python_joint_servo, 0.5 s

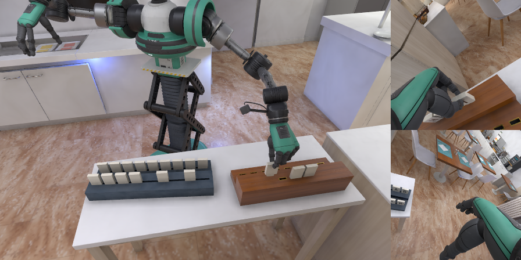R joints 109 62 -74 113 -99 92 -130, 462 -221 466, 0 0 -100, 100 0 0, 96, tips 15 -12 123, 21 106 124, 4 106 125, -13 107 122, -28 104 102. L joints -3 57 22 87 43 -65 19, 443 628 167, 3 2 -100, -84 -54 -3, 3, tips 15 -32 124, 17 -54 125, 6 -45 63, -10 -43 56, -22 -42 51. Torso joints 339. Base. Camera 985 608 731, -69 -33 -64, -40 92 -4
right.servo_j([1.907, 1.088, -1.293, 1.979, -1.730, 1.603, -2.276])
right.gripper.move(0.096)
right.move_thumb(0.015, -0.012, 0.123)
right.move_index(0.021, 0.106, 0.124)
right.move_middle(0.004, 0.106, 0.125)
right.move_ring(-0.013, 0.107, 0.122)
right.move_little(-0.028, 0.104, 0.102)
left.servo_j([-0.045, 0.989, 0.391, 1.510, 0.752, -1.132, 0.331])
left.gripper.move(0.003)
left.move_thumb(0.015, -0.032, 0.124)
left.move_index(0.017, -0.054, 0.125)
left.move_middle(0.006, -0.045, 0.063)
left.move_ring(-0.010, -0.043, 0.056)
left.move_little(-0.022, -0.042, 0.051)
torso.move(0.339)
base.move(0.000, 0.000, 0.000)

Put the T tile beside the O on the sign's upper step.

left.servo_j([-0.059, 0.989, 0.432, 1.381, 0.797, -1.050, 0.208])
left.gripper.move(0.000)
left.move_thumb(0.016, -0.042, 0.121)
left.move_index(0.018, -0.043, 0.121)
left.move_ring(-0.010, -0.043, 0.055)
left.move_little(-0.021, -0.041, 0.051)
